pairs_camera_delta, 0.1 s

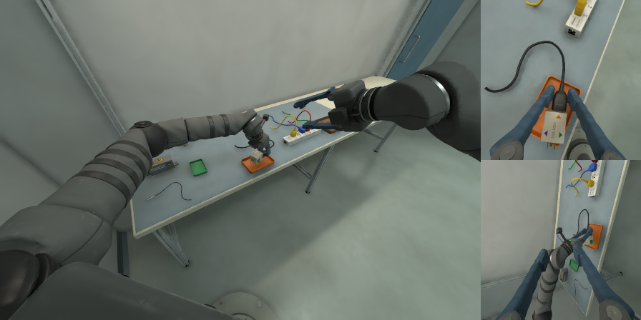R 192 -136 477, -38 -16 91, 49 80 34, 54. L 119 -45 802, 34 37 86, 74 47 -49, 27. Camera 589, 0 -72 -69

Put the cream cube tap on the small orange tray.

R: position x=+0 y=+0 z=+0 | L: position x=+0 y=+14 z=+13 grip=-9
